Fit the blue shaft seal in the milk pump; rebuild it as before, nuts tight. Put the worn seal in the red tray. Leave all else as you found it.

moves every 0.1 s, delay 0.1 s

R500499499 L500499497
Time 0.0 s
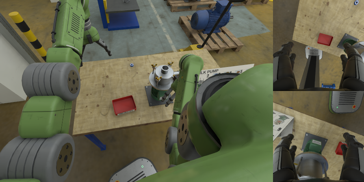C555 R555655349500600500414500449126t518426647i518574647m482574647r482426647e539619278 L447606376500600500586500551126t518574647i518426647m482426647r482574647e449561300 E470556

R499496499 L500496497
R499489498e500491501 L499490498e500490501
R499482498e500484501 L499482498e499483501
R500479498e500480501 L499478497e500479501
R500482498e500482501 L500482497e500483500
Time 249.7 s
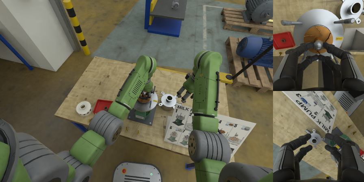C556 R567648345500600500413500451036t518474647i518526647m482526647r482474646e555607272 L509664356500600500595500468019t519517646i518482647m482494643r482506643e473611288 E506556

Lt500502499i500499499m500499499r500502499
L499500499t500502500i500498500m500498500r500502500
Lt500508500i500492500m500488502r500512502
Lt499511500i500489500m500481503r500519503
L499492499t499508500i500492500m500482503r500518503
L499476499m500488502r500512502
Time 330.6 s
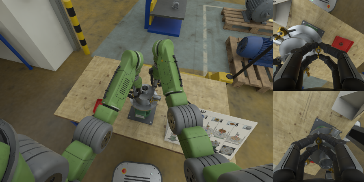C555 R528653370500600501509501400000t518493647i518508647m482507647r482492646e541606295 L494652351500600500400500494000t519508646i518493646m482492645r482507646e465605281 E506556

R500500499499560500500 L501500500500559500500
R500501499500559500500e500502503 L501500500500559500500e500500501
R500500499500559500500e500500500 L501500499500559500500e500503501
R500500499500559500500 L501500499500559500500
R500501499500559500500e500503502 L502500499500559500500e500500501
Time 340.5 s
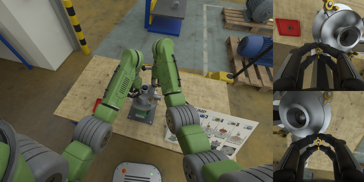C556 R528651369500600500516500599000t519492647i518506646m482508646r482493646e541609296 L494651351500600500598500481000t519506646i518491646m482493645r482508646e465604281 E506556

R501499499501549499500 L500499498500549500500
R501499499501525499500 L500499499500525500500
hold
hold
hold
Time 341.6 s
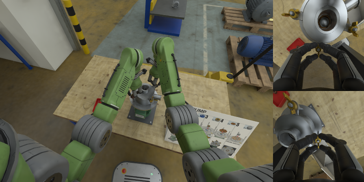C556 R528649369500600500574500567003t519489648i518508646m482509646r482490647e541611297 L494649350500600499565499424003t519508647i518489647m482492646r482510647e465602280 E506556

R500494499500475500500t500493499i500508500m500507500r500493500 L500494499500475500500t500508500i500494499m500493500r500507500
R500497499500452500500 L500498500500453500500m500493501r500505501
R500500499499440500500t500496500i500506501m500505501 L500500500500441500500i500496500
R500500499499439500500 L500500499500438500500t500502500r500502500
R500499498500438500500 L500499498500438500500r500501500
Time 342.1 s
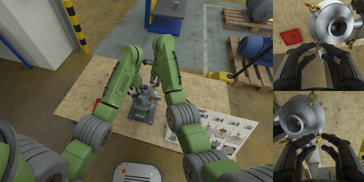C556 R528647370500600500526500596017t519483646i518515646m482516646r482484646e541607297 L495647351500600500596500471016t519516646i518484646m482485646r482516647e465604282 E506556

R500499498500438500500e500496499 L500499498500438500500m500499500e501504503
R500499498500438500500e500500501 L500499498500438500500e501499502
R500499499500438500500e500501501 L500500498500438500500e501499502
R500499499500438500500e500500502 L500500499500438500500e501500502
R500499499500438500500e500499503 L500500499500438500500e501500502
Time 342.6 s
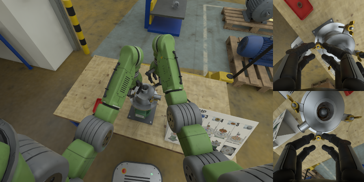C556 R528647370500600500425500566018t519483646i518517646m482517647r482484646e541605296 L495647351500600500568500574017t519517646i518483646m482483646r482517647e466607282 E506556

R501499499500438500500e500499503 L499499499500438500500e501500502
R500500498500438500500e500500503 L500499499500439500500e501499502
R500499498500438500500e499500501 L500499499500438500500e501499503
R500499498500438500500e499500501 L500499499500438500500e501499503
R500499499500439500500e500499502 L500499499500438500500e501500502
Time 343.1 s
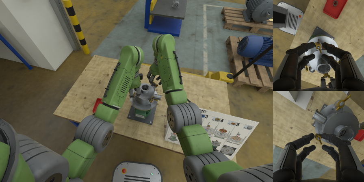C556 R528647369500600500408500460018t519483646i518517646m482517647r482484646e541605296 L495647351500600500463500593017t519517646i518483646m482483646r482517647e466606282 E506556

R500499499500438500500e500499503 L500500499500438500500e501500502
R500499499500438500500e500500501 L500500499500438500500e501500502
R500499499500438500500e501500501 L500500498500438500500e500500502
R500499499500438500500e500499502 L500499498500439500500e500500502
R500499498500438500500e500499503 L500499499500439500500e500500502
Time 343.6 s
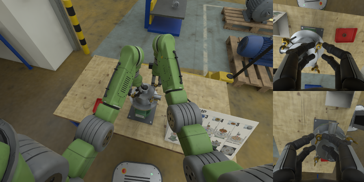C556 R528647370500600500496500400018t519483646i518517646m482517647r482484646e541605296 L495647351499600500400499507017t519517646i518483646m482483646r482517647e466606282 E506556

R500499498500439500500e499500501 L499499499500438500500e500500502
R500499499500439501500e500500502 L499500499500438500500e500500501
R500500499500438501500e500500502 L500499499500438500500e500500501
R500500498500438500500e500500500 L500499499500438500500e500501501
R500499498501438500500 L500499499500438500500e500502501
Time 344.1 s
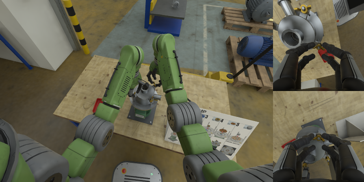C556 R528647370500600499588500452018t519483646i518517646m482517647r482484646e541605297 L494647351500600499450499413017t519517646i518483646m482483646r482517647e466606283 E506556

R500499499500438500500 L500499499501438500500
R500499499500438500500 L500499498501438500500
R500500498500442501500 L500500498500442500500
R500499499500463501500 L500500499500463500500
R501499499500486500500 L500499499500486500500
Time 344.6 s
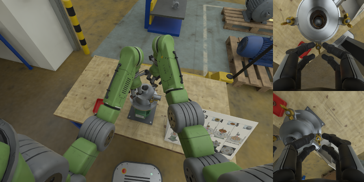C556 R528648370500600500582500557018t519483646i518517646m482517647r482483646e541601295 L494648350500600500555500417017t519517646i518483646m482483646r482517647e466611284 E506556

L500499499
hold
R500500499t500502500i500498500m500497500r500502500e500497500 L500501499t500498500i500502500m500502500r500497500
R500508499t500505500i500495500m500495500r500504500e500497499 L500508498500501500500t500496500i500504500m500504500r500495500
R500514498500501500500m500495500e500499499 L500514498t500496500r500495500
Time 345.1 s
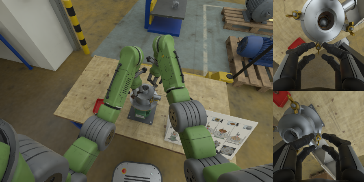C556 R528648370500600500574500567018t519483646i518517646m482517647r482484646e541598294 L495648351500600500565500424017t519517646i518483646m482483646r482517647e467612284 E506556

R499512498t500505500i500495500m500495500r500504500e500502499 L499512499500501500500t500496500i500504500m500504500r500495500e500508501
Rt500505500i500495500m500495500r500504500e500500500 Lt500496500i500504500m500504500r500495500e500503500
Rt500505500i500495500m500495500r500504500 Lt500496500i500504500m500504500r500495500
R500499498501504500500t500505500i500495500m500495500r500504500 L500499498501504500500t500496500i500504500m500504500r500499500
R501499499500525500500t500499500i500495500m500499500r500504501 L500500498500525500500t500496500i500505500m500504500r500500499
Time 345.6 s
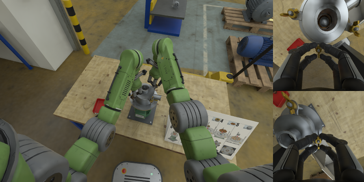C556 R528652369500600500575500566003t519490647i518509647m482510647r482490646e541597294 L494651351500600500564500423004t519510646i518489646m482489646r482510647e466615283 E506556

R500500499500547500500i500500499r500504500 L500500499500547500500t500496500i500500499m500504500
R500500499500558500500t500503499i500498499m500497499r500501500 L500500499500558500500t500498500i500502499m500502500r500498499
R500500498500561500500t500509497i500493497m500490496r500504497 L500500499500561500500t500497498i500508497m500505498r500491497
R500500499500562500500t500512496i500487495m500484493r500509495 L500500499500562500500t500494496i500514494m500509495r500484494
R500500499500562500500t500513494i500484492m500482491r500514493 L500499499500562500500t500491495i500517492m500513493r500482492
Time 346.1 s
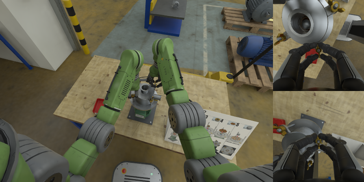C556 R528651370500600500600500495001t519491647i518507647m482509648r482492647e541602294 L494652351500600500491500400001t519506646i518489647m482494646r482511647e466611282 E506556

R500499499500562500500i500484492m500483492 L499499499500562500500i500515494e499487499
R500499499500562500500 L499499499500562500500r500484493
R499499499500562499500 L500499500500562499500i500514494
R499499499500562499500 L500499500500562499500m500512494
R499499499500562500500e499504503 L500499500500562500500e500497501
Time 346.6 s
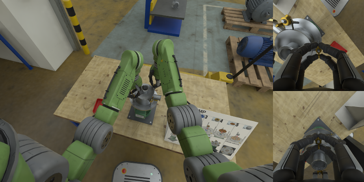C556 R528652370500600500538500408000t519492647i518506646m482508647r482493646e541608296 L494652351500600500406500465000t519506646i518491646m482495645r482510646e465606281 E506556

R500499499500562500500e500499502 L500499500501561500500e501501501
R500499500500562500500 L500499500501561500500
R499499500500562500500e500502503 L501499500500562500500e501500502
R500499500500562500500e500499502 L501499500500562500500e501502503
R500499500500562500500 L501499500500562500500
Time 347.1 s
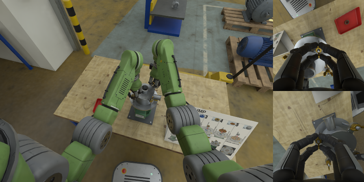C555 R528652370500600500433500426000t519492647i518506646m482508647r482493646e541609296 L494652351500600500427500569000t519506646i518491646m482494645r482509646e465605281 E506556

R500499500500562500500e500502502 L501499500500562500500e500500501
R500499500501562500500e500499502 L501499500500562500500e501503502
R500499500500562500500e500497500 L502499499500562499500e501503501
R500499500500562500500e500496502 L502499499500562499500e500500501
R501499500500562500500e500498501 L501499499500562500500e500500501
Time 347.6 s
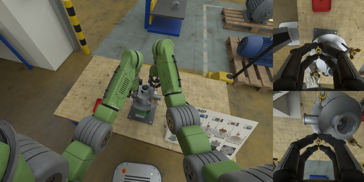C556 R528652370500600500404500528000t519492647i518506646m482508647r482493646e541609296 L494652351500600500530500595000t519506646i518491646m482494646r482509646e465605281 E506556

R501499499501562500500m500485493e500500501 L502499499500562500500e501500501
R501499499501562500500e499501500 L502499498500562500500e500500501
R501499499500562500500e500499501 L501499498500562499500e500501501
R501499499500562500500e500498503 L501499498500562499500e500501501
R501499499500562500500e500499503 L501499498500562500500e500500501
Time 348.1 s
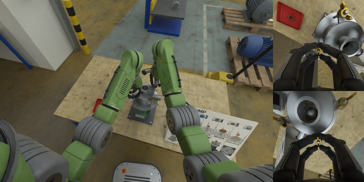C556 R528652369500600500483500599000t519492647i518506646m482508647r482493646e541609295 L494652351500600500599500514000t519506646i518491646m482494646r482509646e465605281 E506556

R501499499500562500500 L501499498500562500500
R501499499500558500500 L500499498500558500500
R501499498500537500500 L500499498500537500500
L500499498500515500500
hold
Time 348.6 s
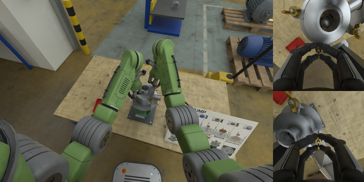C556 R528652369500600500573501568000t519492647i518506646m482508647r482493646e541612297 L495652350500600500567500425000t519506646i518491646m482494646r482509646e465603280 E506556

R500499498500500499500
hold
Re500511504
hold
hold
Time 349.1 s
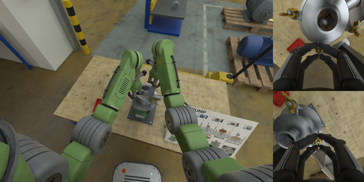C556 R528652369500600500574500567000t519492647i518506646m482508647r482493646e541613297 L494652350500600500565500424000t519506646i518491646m482494646r482509646e465603280 E506556

Rt499509496i500488494m500489495r500510495 L500498499t500493497i500511495m500510496r500489495
R500497498t500503499i500496499m500496499r500503499 L500497499t500498499i500504499m500503499r500496499
R500494498t500499500i500501500m500501500r500499500 L500493498t500501500i500499500m500499500r500501500e501501503
R500490499t500499500i500501500m500501500r500499500 L500490498t500501500i500499500r500501500e501501503
R500487499t500498499i500501499m500501499r500498499 L500488498t500501499i500498499m500498499r500502499e501499504
R500488498501496500500t500498499i500502499m500502499r500498499e500499504 L500490498500496500500t500502499i500498499m500498499r500502499e501498504
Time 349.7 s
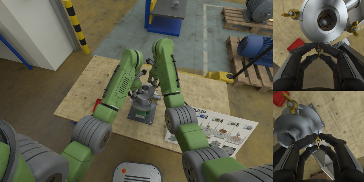C556 R528651369500600499574500567002t519490647i518508647m482509647r482491647e540613297 L494650350500600500565500424002t519508646i518489647m482492646r482511647e465603280 E506556

R501494498500475500500t500495500i500507500m500506500r500494500e500500502 L500494499500476500500t500507500i500494500m500493500r500506500e502503505
R500498499500453500500t500494500i500508500m500508500r500493501 L500498500500455500500t500508501m500492501e501507504
R500499500500441500500i500507501m500506500 L500499500500444500500
R500500499500438500500 L500500499500442500500t500503501i500498500r500502500
R500499498500438500500 L500499498500442500500t500502500
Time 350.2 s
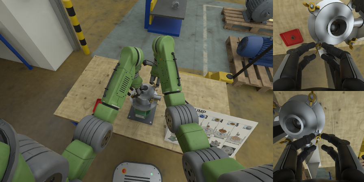C556 R528648370500600500527500596015t519484647i518515646m482516647r482485646e541611297 L495648351500600500595500468015t519515646i518484647m482485646r482516647e465605282 E506556

R500499498500438500500i500501500e500496499 L500499498500442500500e501503503
R500499498500438500500e500500501 L499500498500442500500e500499501
R500499499500438500500e500502502 L500500499500442500500e500498501
R500500499499438500500e500502502 L500499499500442500500m500499500e501499502
R500499499500438500500t499500500 L500499499500442500500
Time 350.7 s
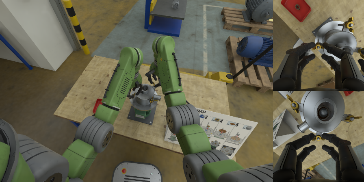C556 R528648369500600501425500566018t519483646i518517647m482517647r482484647e541609297 L494648351500600500575500566018t519517646i518483646m482484646r482517646e466607282 E506556

R500498499500439500500e500498500 L500500499500442500500e501501502
R500499498500439500500e500500502 L500499499500442500500e501497502
R500499499500438500500e500501503 L500499498499442500500e501497502
R500500499500438500500e500500502 L500499499500442500500e501500502
R500499499500438500500e500499503 L500500499500442500500e501500502
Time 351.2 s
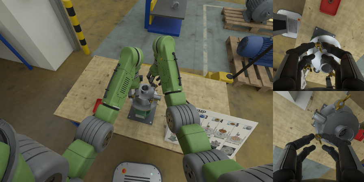C556 R528648369500600500408500461018t518483646i518517647m482517647r482484647e541609297 L494648350500600500479500598018t519517646i518483646m482483646r482517646e466607282 E506556

R500499498500438500500e500499503 L500500499500442500500e501500502
R500499498500438500500e500500502 L500499499500442500500e501499502
R500499499501438500500e500500502 L500499499500442500500e501499502
R500499499501438500500e499500501 L500500498500442500500e501500502
R500499498500438500500e499500501 L499500498500442500500e500500502
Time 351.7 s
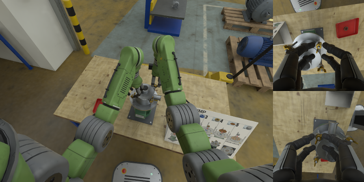C556 R528648370500600500495500400018t518483646i518517647m482517647r482484647e541609297 L495648351500600500405500530018t519517646i518483646m482483646r482517646e466607282 E506556

R500499498500438500500e500500501 L499499499500441500500e501500502
R500499499500438500500e500500500 L500499499500441500500e501500503
R500500499500438500500e499500501 L500499499500442500500e501500502
R500499499500438500500e499500502 L500499499500442500500e500499502
R500499498500438501500e500500503 L500499499500442500500e500499501
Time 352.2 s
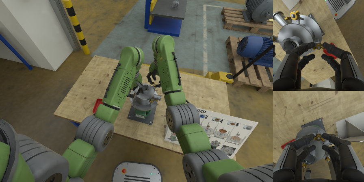C556 R528648370500600500588499453018t518483646i518517647m482517647r482484647e541609297 L494648351500600500427500432018t519517646i518483646m482483646r482517646e466607282 E506556

R500499498500438501500e502500501 L500499499500442500500e500501501
R501499498500438500500 L500500498500442500500
R501499499500443500500 L500500498500442500500
R500499499500463500500 L500499499501442500500
L500499499501446500500
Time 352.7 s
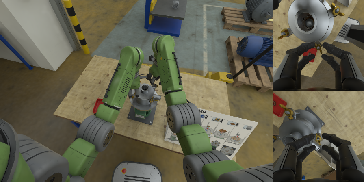C556 R528648369500600500587500549018t518483646i518517647m482517647r482484647e541604296 L494648350500600499513499401018t519517646i518483646m482483646r482517646e466609283 E506556

L500499499500465500500
hold
hold
hold
L500500498
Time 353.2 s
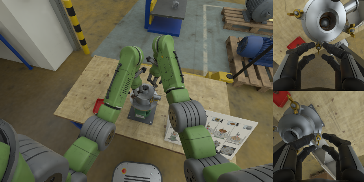C556 R528648369500600500574500567018t518483646i518517647m482517647r482484647e541599295 L494648351500600500569500427018t519517646i518483646m482483646r482517646e467612284 E506556

hold
R500504498t500505500i500495500m500495500r500505500e501497500 L500504498t500496500i500505500m500504500r500495500
R500512499e501496499 L500512498
R500514499500501500500t500505500i500495500m500495500r500505500e501498499 L499514499500501500500t500496500i500505500m500504500r500495500
R500508499t500505500i500495500m500495500r500505500 L499508499t500496500i500505500m500505500r500495500
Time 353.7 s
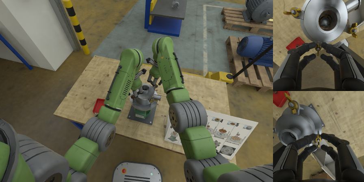C556 R528651370500600499575500567010t518487646i518513647m482513647r482487647e541598294 L494651350500600499568500427011t519514646i518487647m482486646r482513647e466614284 E506556

Rt500505500i500495500m500495500r500505500 Lt500496500i500505500r500495500
Rt500505500i500495500m500495500r500505500 Lt500496500i500505500m500505500r500495500
R500499498501513500500t500499500i500494500m500495500r500505500 L500499499501512500500t500496500i500501500m500505500r500499500
R501499499501536500500t500503498i500496498m500495498r500504498 L500499499501534500500t500496500m500505500
R501500499500554500500t500508496i500491495m500489494r500509495 L500500499500551500500t500496500m500505500
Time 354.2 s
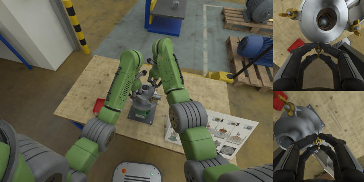C556 R528652370500600500583500555002t518490647i518507647m482510648r482493647e541598294 L494652351500600500558500419002t519508646i518490647m482492647r482510647e466615284 E506556

R500500499500561500500t500513494i500488493m500484491r500513493 L500500499500557500500t500498499i500508497m500504498r500492497
R500499499500562500500 L500500499500558500500t500495497i500515494m500509495r500485494
R500499498500562500500 L500500498500558500500t500492495i500519491m500512493r500480491
R500498499500562500500 L500499499500558500500i500516492r500482492
R500498499500562500500m500486493r500513493 L500499499500558500500i500515493r500484493
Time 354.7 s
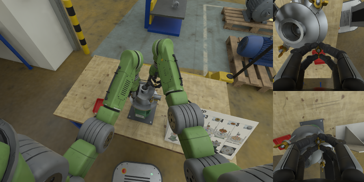C556 R528652369500600500587500451000t518492646i518506646m482508646r482493646e541604294 L494652350500600500460500408000t519507646i518492647m482494646r482509647e466611282 E506556

R500498499500562500500 L500499499500558500500
R500499499500562500500 L500499499500558500500e499486499
R500498499500561499500 L500499499500558500500
R500498499500561499500 L500499499500558500500
R499499499500562500500e499503503 L500499499500558500500e500498501
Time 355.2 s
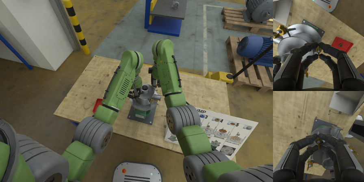C556 R528653369500600500495500400000t518492646i518507646m482509646r482494646e541609296 L494653350500600500401500489000t519507646i518492647m482494646r482509647e465606281 E506556

R499498499500562500500 L500499499500559500500
R500498499500562500500e499500503 L500499499500558500500e501502502
R500499499500562500500e500498502 L500499499500558500500e501503502
R500498499500562500500 L501499499500558500500
R500498499500562500500e500501503 L501499499500559500500e501500502
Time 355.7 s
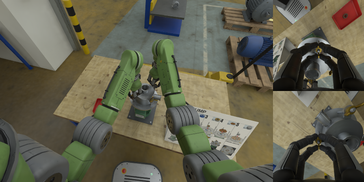C556 R528652369500600500408500462000t518492646i518507646m482509646r482494646e541610296 L494652350500600500442500581000t519507646i518492647m482494646r482509647e465605281 E506556

R500498500501562500500e500499502 L501499499500559500500e501503502
R500498500501562500500 L501499499500558500500
R500498499500562500500e500501502 L501499499500558500500e500498502
R500498500500562500500e500498502 L501499499500558500500e500501502
R500498500500562500500 L501499499500558500500
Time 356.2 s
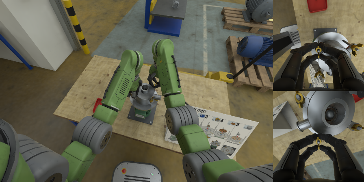C556 R528652369500600500426500567000t518492646i518507646m482508646r482493646e541612296 L494652351500600500542500591000t519507646i518492647m482494646r482508647e465605281 E506556

R500498499501562500500e500501503 L501499499500558500500e500500502
R501498499501562500500e500499500 L501499499500558500500e500503502
R501498499500562500500e500497500 L501499498500559500500e500502502
R501498499500562500500e500497502 L501499498500559499500e500500501
R501498499500562500500e500497501 L501499498500558499500e500500502
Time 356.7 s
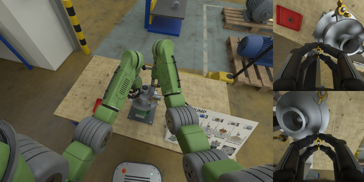C556 R528653369500600499528501596000t518492646i518507646m482508646r482493646e541612296 L494652350500600500600500508000t519507646i518492647m482493646r482508647e465605280 E506556

R501498499501548500500 L500499498500558500500
R501498499500524500500 L500499499500558500500
R500498499500507499500 L500499499500546500500e500497501
L500499498500523500500
hold
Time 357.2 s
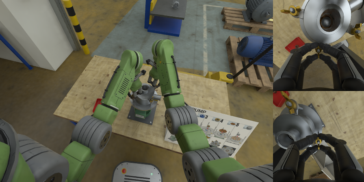C556 R528652369500600500574500567000t518492646i518507646m482508646r482493646e541613297 L494652350500600500566500425000t519507646i518492647m482493646r482508647e465603280 E506556

L500499499500501500500
hold
hold
Rt500505498i500494497m500492497r500507497 L500498499t500496498i500508497m500507497r500492497
R501496499t500499500i500499500m500499500r500501500 L500497499t500499500i500501500m500501500r500499500
R501493499i500501500m500501500r500499500 L500493498t500501500i500499500m500499500r500501500
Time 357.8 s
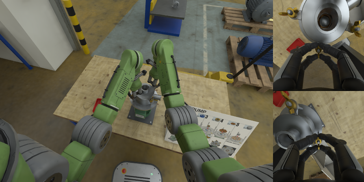C556 R528652369500600500574500567000t518491646i518507646m482508646r482493646e541613297 L494652350500600500565500424000t519507646i518491647m482493646r482509647e465603280 E506556

R500490498t500499500i500502500m500502500r500499500 L500490498t500501500i500498500m500498500r500501500
R500488498t500499499m500503499r500499499 L500489498t500502499i500498499m500498499r500502499e501499503
R500490498500496500500t500498499i500503500m500503500r500498499 L500490499500496500500t500503499i500498499m500497499r500502499e501502504
R500494499500475500500t500494500i500507500m500506500r500493500 L500494499500475500500t500507500i500493499m500493500r500507499
R500498499500453500500i500507500 L501497500500452500500i500494500m500493501r500506500
